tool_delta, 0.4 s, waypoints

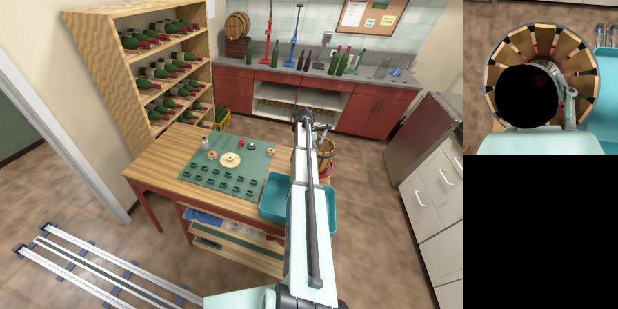R 451 660 738, 53 84 -12, -22 0 -98, 54. Base. Camera 828, 0 69 73, 100 0 0

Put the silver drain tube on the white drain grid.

R499502419501501499500 B500500500
